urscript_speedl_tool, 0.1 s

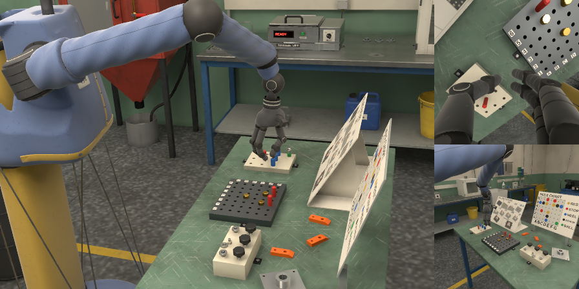R 134 839 1731, -9 99 -4, -88 -10 -46, 18, tips 0 -21 176, 15 19 178, -15 19 178. Base. Camera 945, -3 42 91, 100 6 0

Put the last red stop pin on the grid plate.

speedl(in_tool([-0.193, -0.136, -0.009, 0.02, 0.07, -0.75]), a=5)
rq_move(224)
set_thumb([0.000, 0.000, 0.000])
set_index([0.000, 0.000, 0.000])
set_middle([0.000, 0.000, 0.000])
set_base([0.000, 0.000, 0.00])
